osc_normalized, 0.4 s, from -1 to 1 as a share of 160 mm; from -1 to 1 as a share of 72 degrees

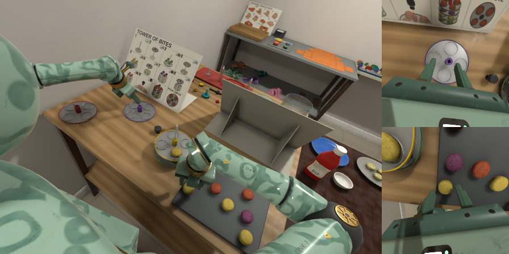R 395 -175 59, 8 1 -100, 16 -99 0, 49. L 669 210 81, 47 -17 -87, -36 -93 -1, 46. Base. Camera 98 -188 605, 70 13 -70, 34 -93 16

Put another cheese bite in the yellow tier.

[0.005, 0.000, -0.111, 0.000, 0.000, 0.000, 0.16, 0.000, 0.000, 0.000, 0.000, 0.000, 0.000, 0.17, 0.000, 0.000, 0.000]
